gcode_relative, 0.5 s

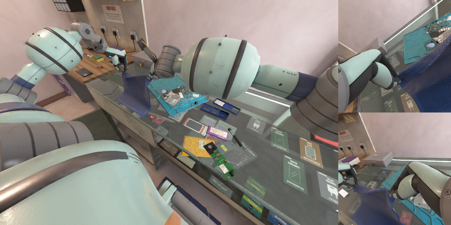R 431 395 167, -11 71 -70, 99 15 -1, 0, tips 14 38 125, 17 51 125, 6 46 62, -10 43 55. L 428 607 129, -1 0 -100, -100 1 1, 0, tips 18 -39 124, 16 -56 125, 6 -45 63, -10 -44 55. Camera 112 49 416, 55 42 -72, 60 -80 -1

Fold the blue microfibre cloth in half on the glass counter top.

T1 G91 G1 X34.8 Y0.1 Z-48.2 A0.0 B0.0 C0.0 S0.3
T2 G91 G1 X33.8 Y0.5 Z-47.7
